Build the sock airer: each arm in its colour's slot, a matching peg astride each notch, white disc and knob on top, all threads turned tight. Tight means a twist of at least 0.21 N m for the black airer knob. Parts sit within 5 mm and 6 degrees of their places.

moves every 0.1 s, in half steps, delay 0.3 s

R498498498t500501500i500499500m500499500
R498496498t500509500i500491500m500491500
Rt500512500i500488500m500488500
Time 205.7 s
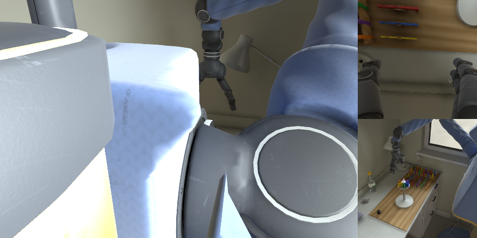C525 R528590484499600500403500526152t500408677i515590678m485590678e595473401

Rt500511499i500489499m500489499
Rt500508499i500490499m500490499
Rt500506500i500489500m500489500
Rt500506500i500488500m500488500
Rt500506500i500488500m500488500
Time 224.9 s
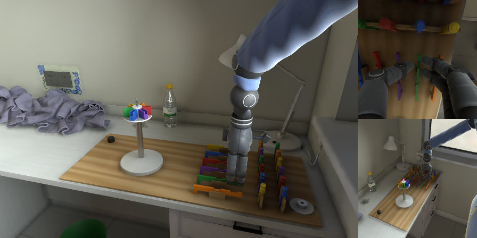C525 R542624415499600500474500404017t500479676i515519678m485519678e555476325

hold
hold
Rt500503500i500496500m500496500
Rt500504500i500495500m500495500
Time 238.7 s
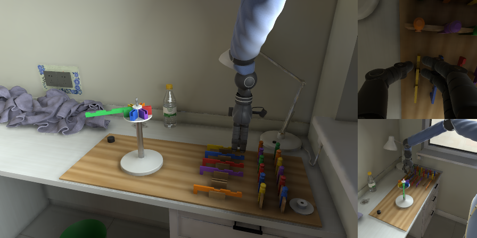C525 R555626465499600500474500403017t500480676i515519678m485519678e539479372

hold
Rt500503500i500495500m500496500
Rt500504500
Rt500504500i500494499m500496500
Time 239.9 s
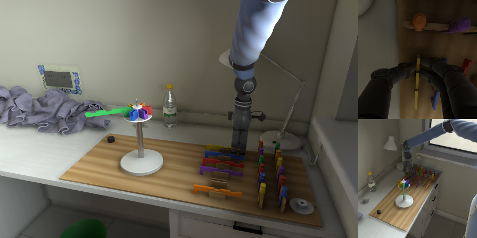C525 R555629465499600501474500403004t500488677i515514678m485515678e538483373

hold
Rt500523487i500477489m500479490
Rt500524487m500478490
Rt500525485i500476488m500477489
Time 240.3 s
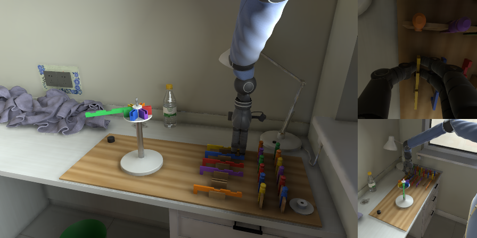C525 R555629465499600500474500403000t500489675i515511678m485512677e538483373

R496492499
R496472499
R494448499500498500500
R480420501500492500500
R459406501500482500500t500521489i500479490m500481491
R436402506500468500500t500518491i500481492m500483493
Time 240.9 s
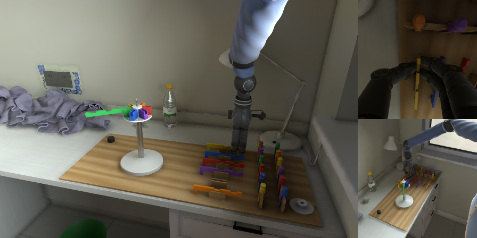C525 R555626465499600501474501403000t500489675i515511678m485512677e539482372

R418412508500458498500t500521489i500479490m500480491
R406420509498448498500t500524487i500477489m500478490e493444514
R402422510498442498500t500526486i500476488m500477489
R400422510498438500500
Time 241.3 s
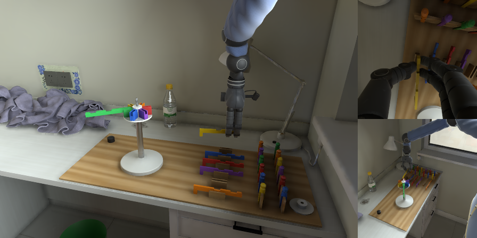C525 R545608466500600502492502400000t500489675i515511678m485512678e542471367

R399424508500434500500
R401426508500432498500t500525486
R402426510498428498500e476448530
R402426512498428498500e473446533
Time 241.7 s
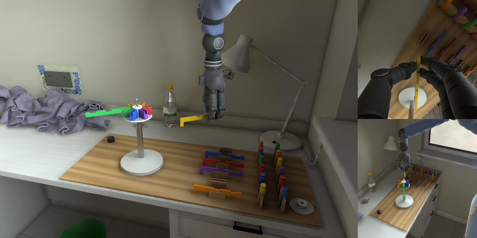C525 R525592468501600502534501406000t500489675i515511678m485512678e541459369

R404428509498428498500e472448531
R402428510498428498500e469448534
R404430509498428498500
R402430510498428498500
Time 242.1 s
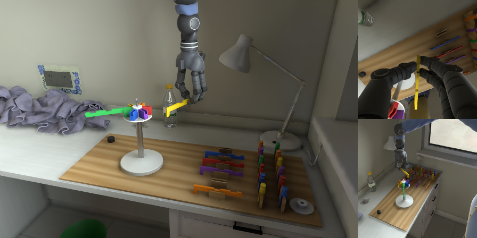C525 R505577470502600503577500436000t500489675i515511678m485511678e537448373

R399432508498428498500
R395436509499430496500
R392440512499430496500e449450544
R386456511497432497500e442456552
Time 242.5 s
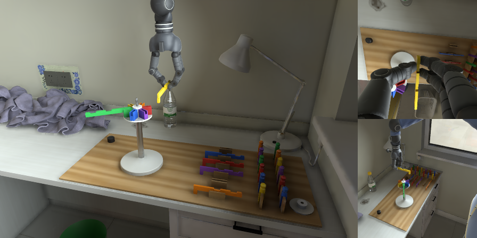C525 R485562473503600503599498484000t500489675i515511678m485511678e530436379

R384478512497438497500e439472559
R381508510498444498500e439492565
R386530511498448498500
R402550510500456498500
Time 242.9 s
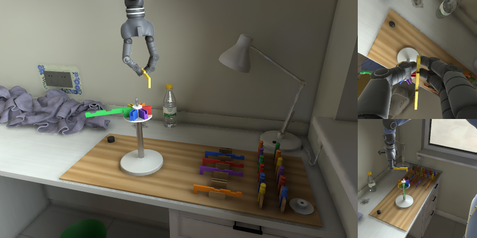C525 R462552475504600504594495534000t500489675i515511678m485511678e519425389

R417562506500464498500
R451558503500480500500
R477546499500492502500t500523487i500477489m500479490
R493524497500498502500t500524487m500478490
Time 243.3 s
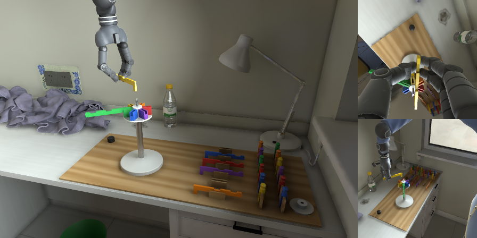C525 R440560478505600504576494565000t500489675i515511678m485511678e505424403

Rt500519490i500480491m500482492
R498496498t500517492i500482492m500484493
hold
hold
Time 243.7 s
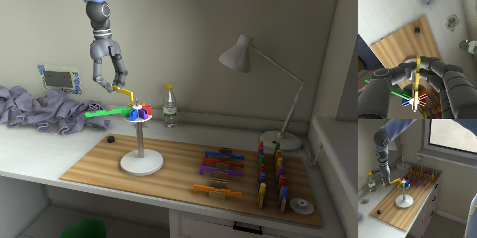C525 R436569478504600504571494570000t500489675i515511678m485511678e501430409

R496504499
R495508497
R497512497
R497512497
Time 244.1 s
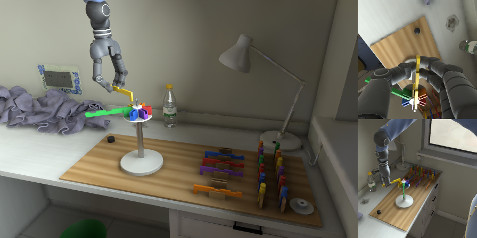C525 R435569478504600504571494570000t500489675i515511678m485512678e501430409

R497512497
R498510498
R500510498
R499512496502502500500
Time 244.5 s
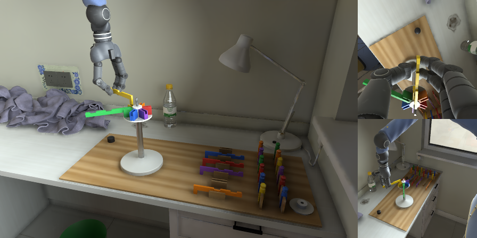C525 R435572478504600504571494570000t500489675i515511678m485512678e501432410

R501514494e502510502
R499514496502500502500
R497514497
R499514496502500502500
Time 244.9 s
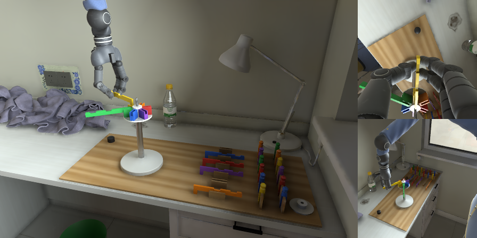C525 R436575477504600504572494569000t500489675i515511678m485512678e502434410

R500512498t500521490i500480491m500482492
R498508498t500523487i500478489m500480491
R496502499500500502500t500523488
R496498499t500518491i500483492m500484493
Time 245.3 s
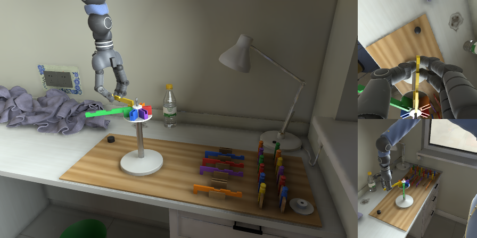C525 R436578477503600505572494569000t500489676i515511678m485511677e502435410

Rt500519490i500481491m500483492
Rt500522489i500479490m500481492
Rt500518491i500483492m500485493
Rt500506498i500494498m500495498
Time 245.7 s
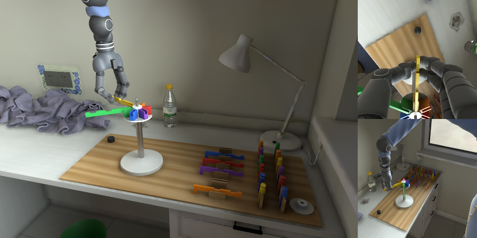C525 R436579477503600505572494570000t500489675i515511678m485511677e503437410

Rt500499500i500501500m500501500
Rt500498500i500502500m500502500
Rt500497500i500503500m500503500
Rt500496500i500504500m500504500
Rt500494500i500506499m500505500
Rt500496500
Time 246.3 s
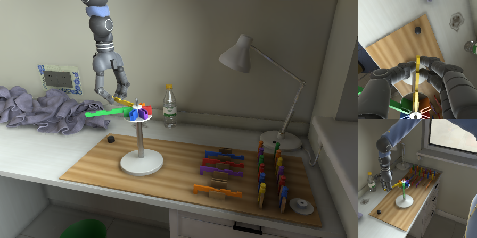C525 R436579477503600506572494570004t500486676i515513679m485513678e503437410

Rt500497500
Ri500501500
R498494498
R498474498
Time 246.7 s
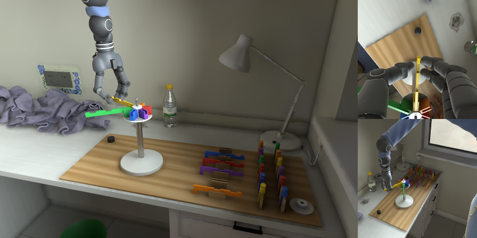C525 R436579477502600506572494570016t500480676i515519678m485519678e503437410

R503450497500502500500
R531434491500514500500
R563434482500530502500
R593454477501544504500e567490432
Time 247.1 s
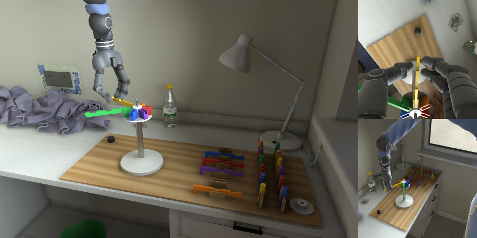C525 R436576477502600506572494569017t500480676i515519678m485519678e503436409

R611480475499552504500e570506429
R619504473499562504500e567524434
R615518474498568502500
R609528475498570502500
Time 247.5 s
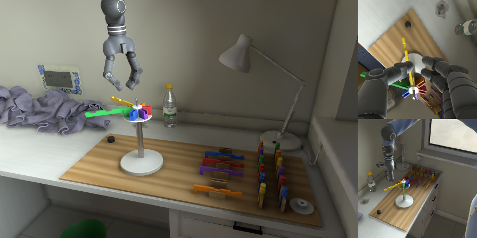C525 R451565473502600506586495550017t500480676i515519678m485519678e513430398

R603534475500572502500
R599536476500572502500
R597540474500574502500e540542452
R593544477500574502500
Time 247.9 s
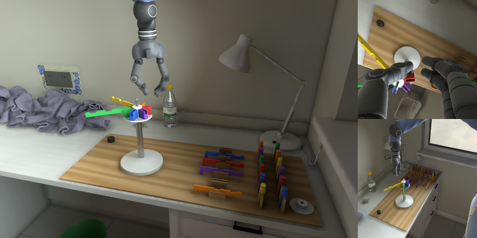C525 R476570469501600504600499503017t500480676i515519678m485519678e527436384

R590546480500572502500
R587550478498572502500
R587550478498572502500
R589554478500574500500e522546468
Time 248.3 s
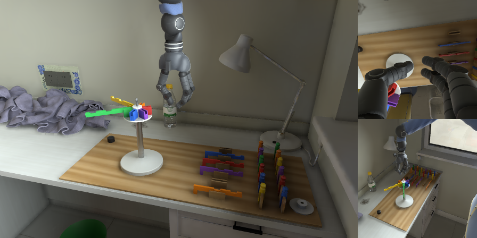C525 R500581463500600503583501444017t500480676i515519678m485519678e538448370

R591556477500574500500e519548473
R593558477500572500500e518548471
R599562476500570500500e514550478
R599566476500566500500e512552481
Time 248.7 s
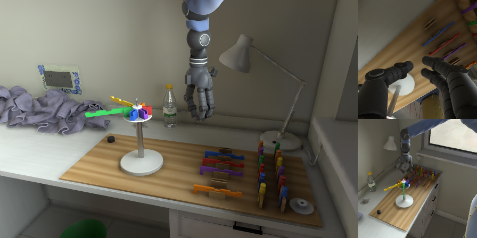C525 R517591460500600502549502413017t500480676i515519678m485519678e542455365

R596564478500560500500e508550488
R585570479500552500500e503552497
R572570482500540498500
R549556489502524498500
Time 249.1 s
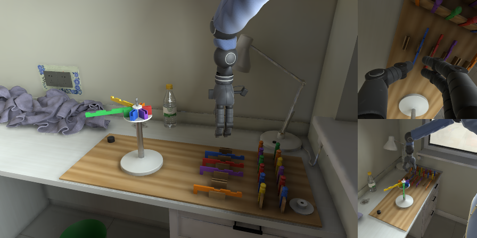C525 R540607455499600500495500400017t500480676i515519678m485519678e546467359

R523544495502510498500
R505522497
hold
R498496498
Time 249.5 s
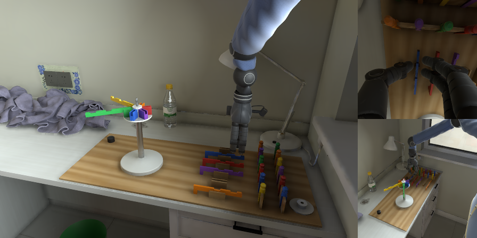C525 R552620452499600500475500403017t500480676i515519678m485519678e546474359

hold
hold
hold
R496512499
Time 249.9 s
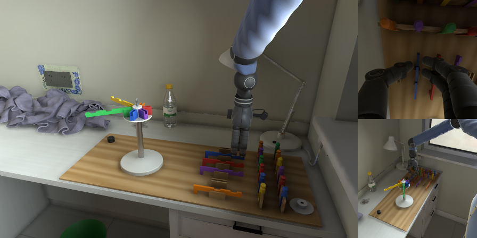C525 R552622452499600500474500403017t500480676i515519678m485519678e545475359

R496526499
R496532499
R496528499
R497516497
hold
